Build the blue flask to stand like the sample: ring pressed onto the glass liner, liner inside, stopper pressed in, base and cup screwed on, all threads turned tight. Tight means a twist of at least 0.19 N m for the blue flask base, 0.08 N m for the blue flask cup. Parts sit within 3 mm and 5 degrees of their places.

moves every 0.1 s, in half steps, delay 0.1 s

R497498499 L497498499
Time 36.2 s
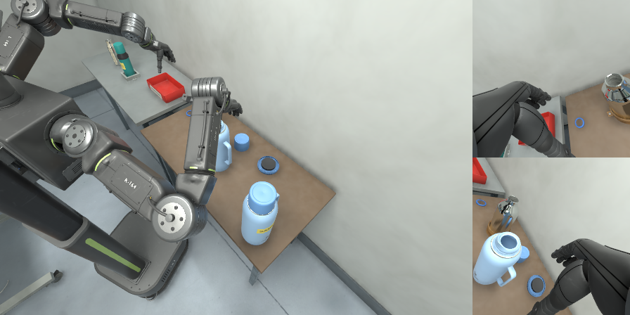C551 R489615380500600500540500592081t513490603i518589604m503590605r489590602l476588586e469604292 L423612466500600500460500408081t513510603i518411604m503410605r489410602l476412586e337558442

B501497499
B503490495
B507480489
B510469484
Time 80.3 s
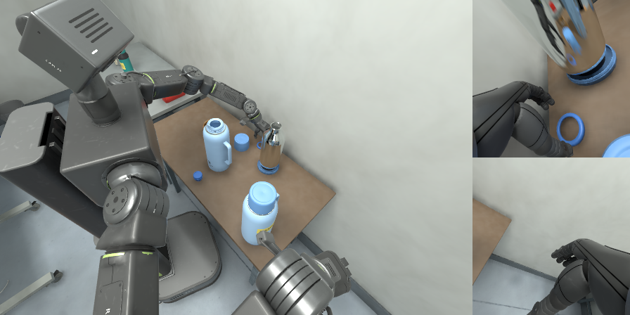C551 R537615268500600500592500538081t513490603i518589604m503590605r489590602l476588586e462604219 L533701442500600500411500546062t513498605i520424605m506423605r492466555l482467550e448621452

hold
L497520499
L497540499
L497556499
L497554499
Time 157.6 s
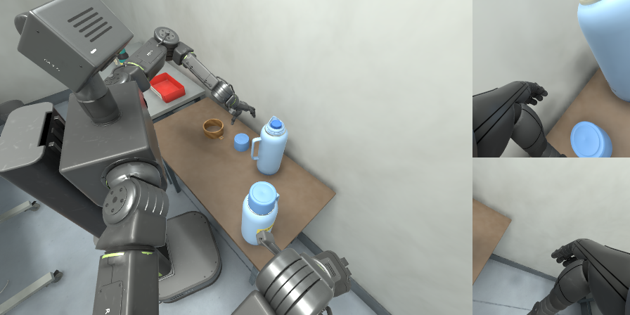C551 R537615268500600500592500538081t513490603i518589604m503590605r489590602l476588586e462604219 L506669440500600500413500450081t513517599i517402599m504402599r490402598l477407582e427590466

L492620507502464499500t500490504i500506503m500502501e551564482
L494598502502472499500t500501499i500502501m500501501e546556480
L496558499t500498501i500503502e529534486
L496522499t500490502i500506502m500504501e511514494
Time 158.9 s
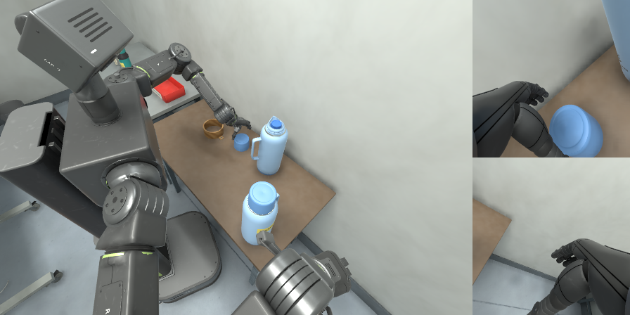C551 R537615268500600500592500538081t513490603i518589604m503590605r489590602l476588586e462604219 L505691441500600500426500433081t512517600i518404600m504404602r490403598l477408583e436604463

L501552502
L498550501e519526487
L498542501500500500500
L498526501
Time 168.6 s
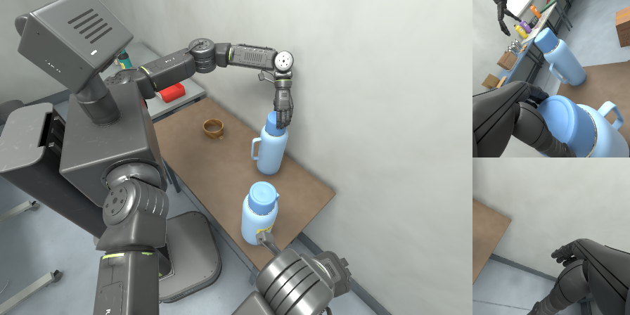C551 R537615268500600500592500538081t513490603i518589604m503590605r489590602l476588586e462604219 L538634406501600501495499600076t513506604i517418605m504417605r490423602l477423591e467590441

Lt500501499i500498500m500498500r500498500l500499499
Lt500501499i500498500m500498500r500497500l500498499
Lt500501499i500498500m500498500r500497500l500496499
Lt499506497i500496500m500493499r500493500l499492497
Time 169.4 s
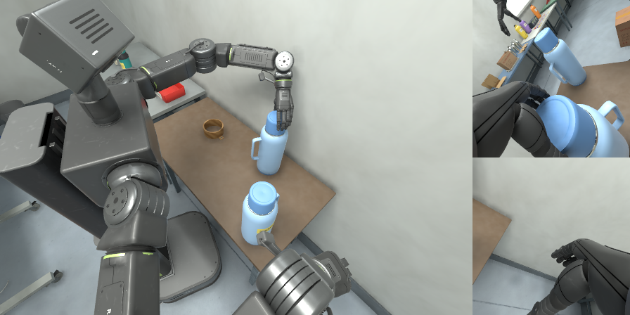C551 R537615268500600500592500538081t513490603i518589604m503590605r489590602l476588586e462604219 L538634406501600501495499600081t512518599i518406601m504406602r490408601l477412586e467590441

L496500501500474500500t501498501m500499500
L496500501500448500500t500499501l500499499e466482535
L496498501499418498500
L496498501499396498500l500499499
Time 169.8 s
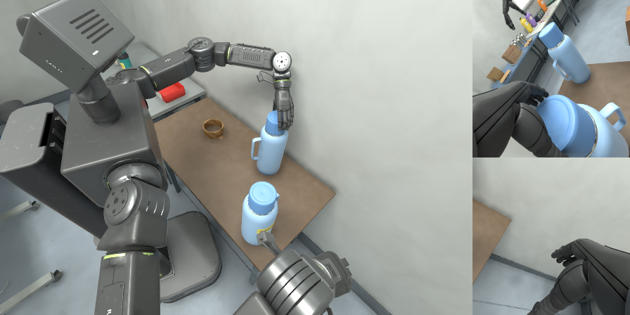C551 R537615268500600500592500538081t513490603i518589604m503590605r489590602l476588586e462604219 L539635406500600502483498598081t513517599i518404600m504403601r490404598l476407582e465589443

L496498499499384496500e444440539
L497498499499380496500
L497496497497380497500
L496498499497382497500
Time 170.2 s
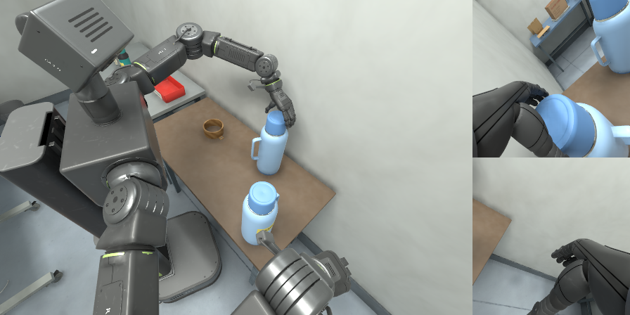C551 R537614268500600500592500538081t513490603i518589604m503590605r489590602l476588586e462604219 L538635406500600503427498568081t512518600i518404600m504403601r490403598l477408583e455579450

L496498499497382497500e506430464
L496498501499380496500
L498496501501378496500
L501496502501378496500
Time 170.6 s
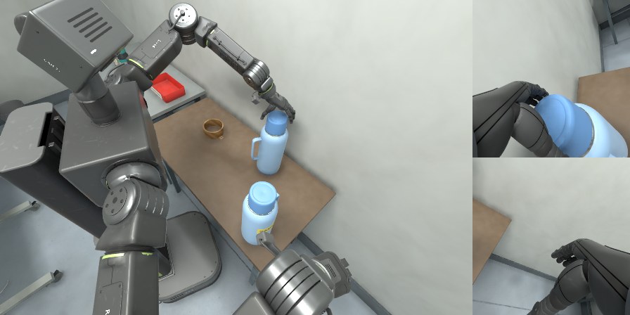C551 R537615268500600500592500538081t513490603i518589604m503590605r489590602l476588586e462604219 L538635405499600501400499505081t512518600i518404600m504403601r490403598l477408583e455565445

L500496500501378497500
L500498500501380497500e561484413
L497498499502392499500
L496498499502410499500
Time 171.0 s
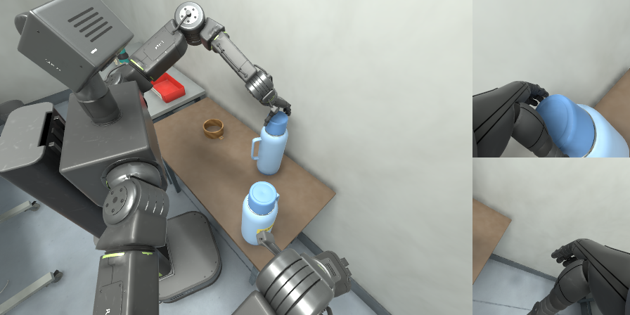C551 R537615268500600500592500538081t513490603i518589604m503590605r489590602l476588586e462604219 L538635406501600500422501438081t512518600i518404600m504403601r490403598l477408583e463562434

L496498499500442500500
hold
hold
hold
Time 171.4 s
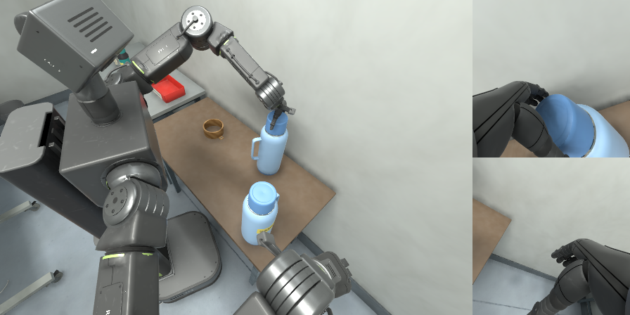C551 R537615268500600500592500538081t513490603i518589604m503590605r489590602l476588586e462603219 L538635406501600501454501411081t512518600i518404600m504403601r490403598l477408583e469562425

hold
hold
hold
L499498503
L499498504498500501500t500497501i500504502m500502501r500502502l500506504
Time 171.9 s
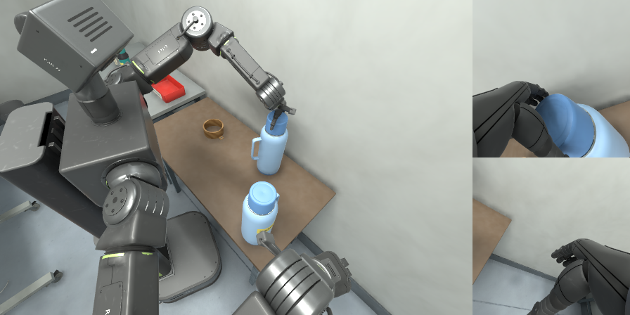C551 R537615268500600500592500538081t513490603i518589604m503590605r489590602l476588586e462603219 L538635405500600501454501411081t512518600i518404600m504403601r490403598l477408583e469562425

Lt500491504i500510505m500508504r500508504l500510506
Lt500489505i500513505m500512504r500513503l500512506
Lt500489504i500512503m500511503r500513502l500509504
Lt500490501i500501500m500510500r500511500
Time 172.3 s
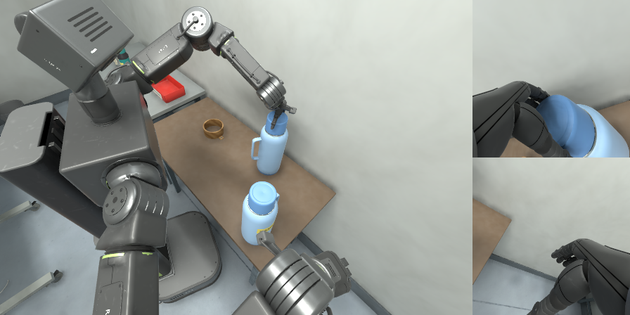C551 R537615268500600500592500538081t513490603i518589604m503590605r489590602l476588586e462603219 L539634406500600500454500411081t512511603i518412605m504411605r490411602l477419589e469562426

Lt500502499m500506500r500505500l499498499
Lt500493502i500507502m500502500l499495498
Lt501481503i500515503m500505501
Lt501469503i499518503m500507501
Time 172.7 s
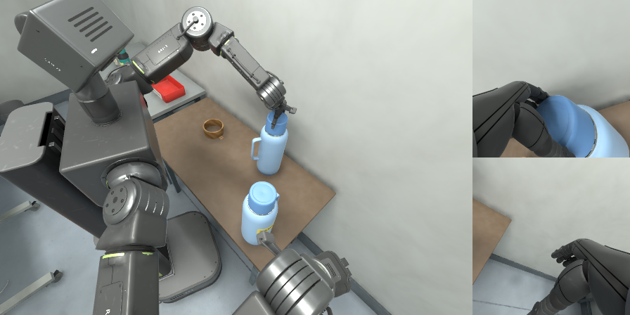C551 R537615268500600500592500538081t513490603i518589604m503590605r489590602l476588586e462604219 L539634406500600500454500411080t512508604i518415605m504417605r490421602l477424591e469562426

L496502501t501470502i499516502
L496506501500502500500t501469502i499520501m500512500r500503500l500499500
L496506501500520500500i500521501e494496506
L496506501500540500500m500513500r500505500
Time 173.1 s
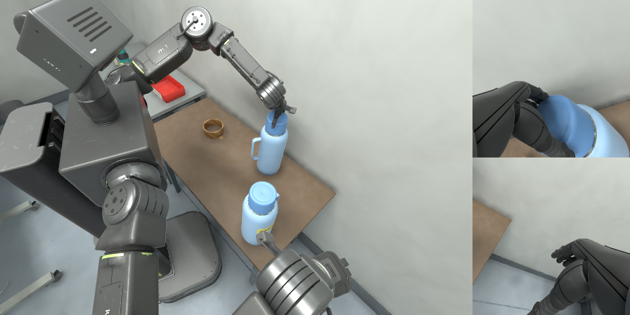C551 R537615268500600500592500538081t513490603i518589604m503590605r489590602l476588586e462603219 L539634406500600500453500412076t512505605i518417605m503416605r490421602l477423591e469562426

L497506503500564500500
L497508503500580500500
L496508501500590500500e460506561
L496508501500594500500e459512559
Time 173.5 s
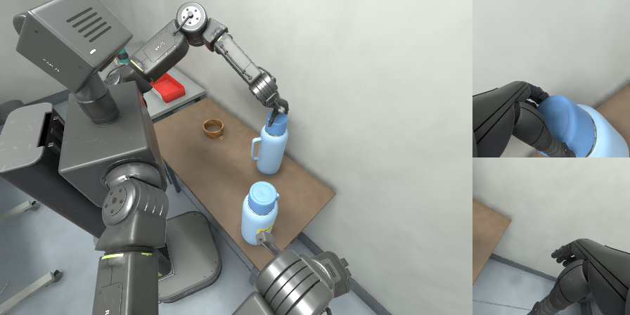C551 R537615268500600500592500538081t513490603i518589604m503590605r489590602l476588586e462604219 L539634406500600500424500435076t512505605i518418605m503417606r489423602l477422591e465561432

L498508501500594500500e460516556
L498508501500594500500e462524554
L497510503500594500500e469530549
L497510503499594498500
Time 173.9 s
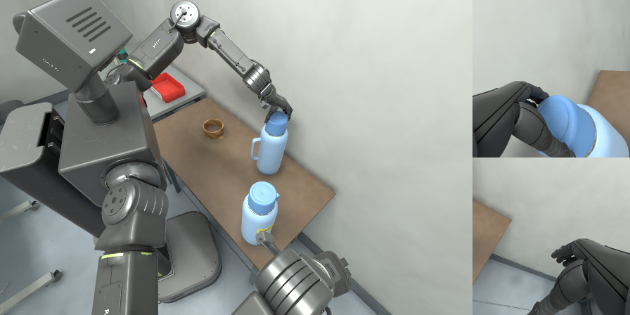C551 R537615268500600500592500538081t513490603i518589604m503590605r489590602l476588586e462604219 L538635406500600501401500485076t512506605i518418605m503417606r489423602l477422591e458563441

L497510503497594499500
L499510503497594499500
L499510503498594501500
L499510503500594500500
